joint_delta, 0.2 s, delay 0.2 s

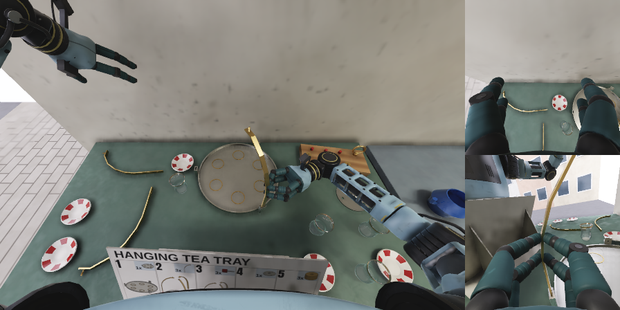R joints 25 45 -45 83 140 -89 -3, 366 -111 160, -40 92 -1, 90 39 -19, 0, tips 18 -7 130, 19 6 131, -19 6 131, -19 -7 130. L joints 76 62 -45 103 -113 90 -58, 578 330 410, 64 0 -77, 0 -100 0, 112, tips 19 66 131, 19 -66 131, -19 -66 131, -19 66 131. Torso joints 682. Base. Head 0 52. Camera 129 0 635, 61 0 -79, 0 -100 0

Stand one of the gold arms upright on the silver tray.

R496486496475494492482500t501521489i500462467m500463470r500534474 B500500500
